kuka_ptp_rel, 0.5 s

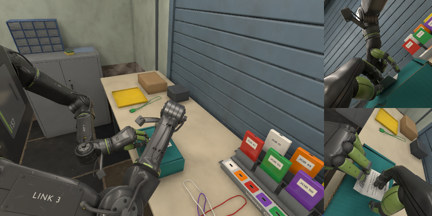R joints 54 21 -51 81 69 -81 -34, 516 -53 87, -3 -12 -99, 20 97 -13, 34, tips 15 21 125, 23 69 124, 6 71 125, -10 40 66, -21 39 59. L joints 40 14 -95 103 -54 -93 86, 458 -27 93, 83 8 -56, -56 12 -82, 0, tips 15 -42 124, 23 -54 125, 6 -53 125, -10 -43 56, -22 -42 51. Torso joints 458. Base. Camera 298 -510 592, 36 76 -55, 91 -42 2

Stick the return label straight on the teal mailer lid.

R: PTP_REL {A1 -0.18, A2 -0.13, A3 -0.07, A4 -0.73, A5 -0.05, A6 0.40, A7 -0.61}
R: GRIP(39.8)
R: SET_index({index_x 0.4, index_y 4.1, index_z 1.5})
R: SET_middle({middle_x -0.1, middle_y 1.5, middle_z 0.4})
L: PTP_REL {A1 0.22, A2 -0.01, A3 0.30, A4 -0.01, A5 0.33, A6 0.24, A7 -0.16}
L: SET_thumb({thumb_x 2.0, thumb_y 11.2, thumb_z 4.1})
L: SET_index({index_x 0.9, index_y -5.7, index_z 1.6})
L: SET_middle({middle_x 0.2, middle_y -6.6, middle_z 2.9})
